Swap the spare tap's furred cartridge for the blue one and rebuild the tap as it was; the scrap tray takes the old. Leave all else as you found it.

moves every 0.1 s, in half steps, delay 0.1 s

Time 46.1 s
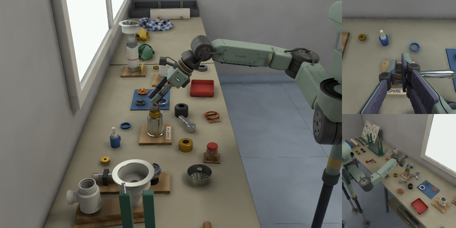C530 R486644530433575500500500600008e615618536

R502460499
R502452499
R502454499
R500460500
R503476501
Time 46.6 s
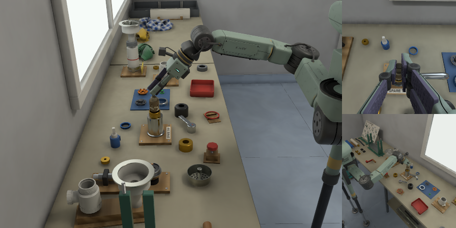C530 R486634530433574500500500600008e614612536

hold
hold
hold
hold
hold
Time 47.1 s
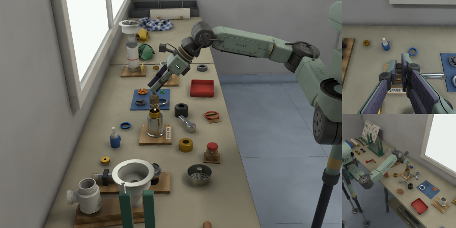C530 R486633530433574500500500600008e614612536

R500502500
R500502500
hold
hold
R511500521500502500500
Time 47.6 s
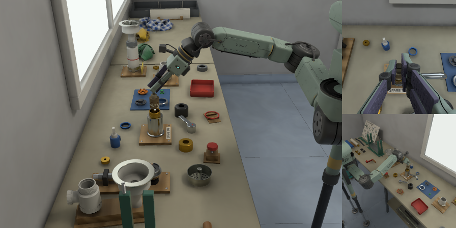C530 R486633530433574500500500600008e614612536

R526500548499504498500
R542498575498512497500
R551498591497524492500
R560500604498534489500
R562502610498540489500
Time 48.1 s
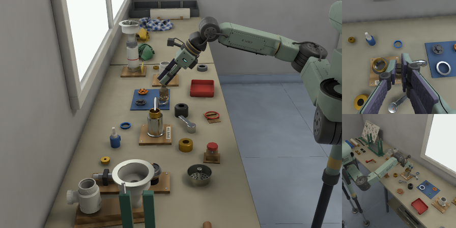C530 R498633550438578509517502599008e622611535

R560506611500544493500
R562510610501546494500
R561514608502544496500
R560518607503544498500
R561526608504546500500
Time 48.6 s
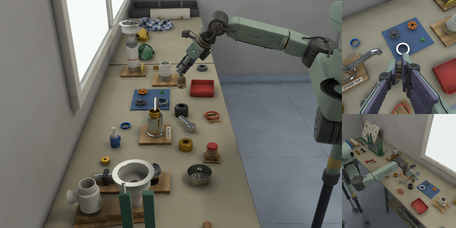C530 R514637581451580533556500583008e629607533

R560530607506546501500
R557534603506544506500
R560538604507542507500
R555538596507534507500
R549536587508526505500
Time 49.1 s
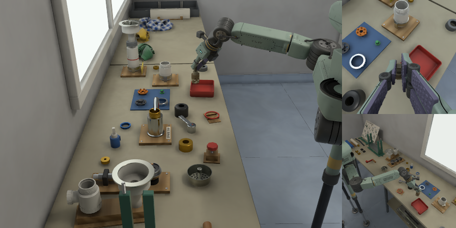C530 R531646609464576554583500555008e631610533

R540530572505516504500
R528522551504508502500
R512510526
hold
hold
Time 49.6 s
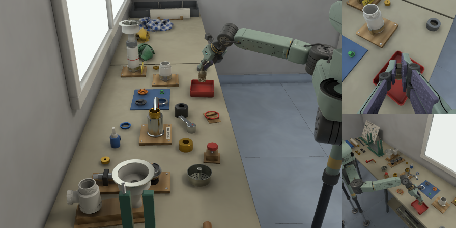C530 R537651621468574559587500549008e631614534

hold
R500500500
hold
R500510500
R500526500
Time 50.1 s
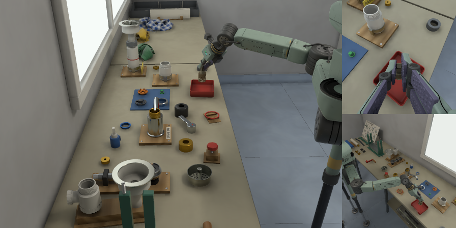C530 R537652621468574559587500549008e631614534

R500540500
R499548498
R499544498
R500532500
R502522499
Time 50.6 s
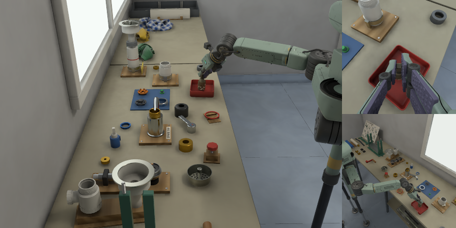C530 R537663621467574559587500549008e632620534

hold
R500502500500500500521
hold
hold
hold
